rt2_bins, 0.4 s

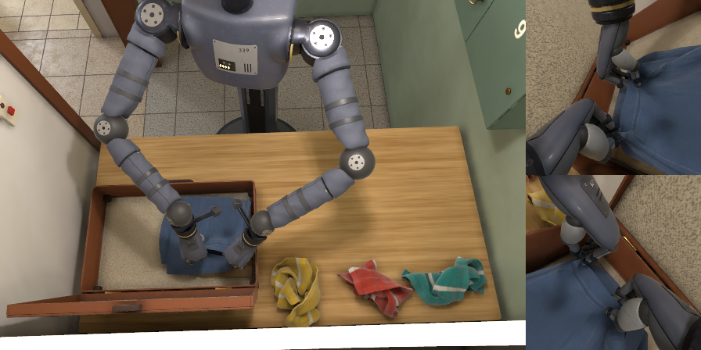R 595 -43 78, -18 -8 -98, 88 44 -20, 0, tips 18 42 123, 22 55 127, 3 50 127, -13 47 122, -28 87 110. L 596 74 77, 0 0 -100, -78 63 0, 0, tips 13 -37 122, 21 -48 125, 4 -44 124, -12 -46 122, -28 -49 109. Base. Camera 795 226 1402, -34 -9 -94, -19 98 -2

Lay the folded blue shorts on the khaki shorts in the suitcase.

0 140 130 116 128 129 126 255 128 128 128 128 128 128 128 128 128 128 128 128 128 128 128 140 130 116 128 128 126 255 128 128 128 128 128 128 128 128 128 128 128 128 128 128 128 128 128 128
